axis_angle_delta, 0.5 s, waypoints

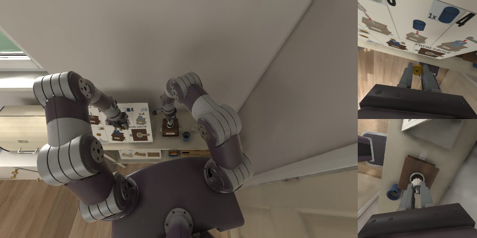R 468 -44 937, 0 0 -100, 95 32 0, 19. L 434 233 1005, -1 0 -100, -11 -99 0, 25. Camera 10 -12 1701, 51 -10 -85, -20 -98 0

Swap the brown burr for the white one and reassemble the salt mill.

right position: 0.0 0.0 -3.0; rotation: 0.35 -0.94 0.04 0.2; gripper: 0.0
left position: 0.0 0.0 0.0; rotation: -0.67 0.74 -0.07 0.1; gripper: 0.0
